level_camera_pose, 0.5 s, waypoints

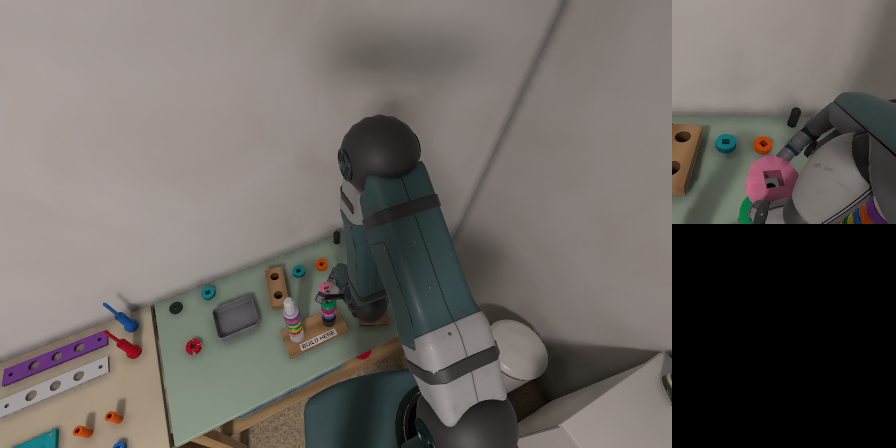R -19 803 420, -43 90 7, 15 0 99, 26, tips 15 18 124, 15 74 125, 7 44 63. Base. Camera 1033, 0 78 63, 100 0 0
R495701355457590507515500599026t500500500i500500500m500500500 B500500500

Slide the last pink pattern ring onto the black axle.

R495713355457590506515500599010t501511498i501489498
